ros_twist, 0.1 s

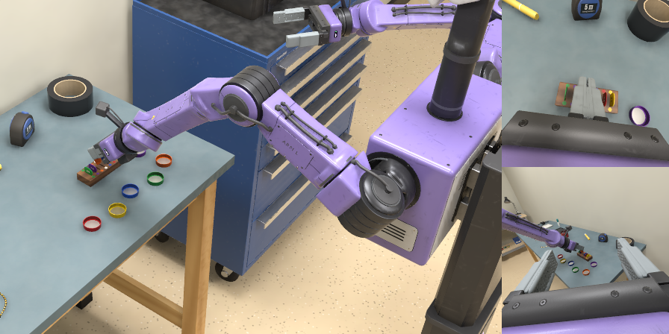R 503 -162 322, 66 75 -7, 75 -66 0, 94. L 748 218 67, 74 -2 -67, -3 -100 0, 1. Camera -290 1329 1305, 38 -67 -64, -83 -55 9

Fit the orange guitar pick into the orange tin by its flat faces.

right_twist: {linear: {x: 0.000, y: 0.000, z: 0.000}, angular: {x: 0.00, y: 0.00, z: 0.00}}
right_gripper: {position: 0.094}
left_twist: {linear: {x: -0.087, y: -0.113, z: 0.076}, angular: {x: -0.52, y: 0.03, z: 0.04}}
left_gripper: {position: 0.000}
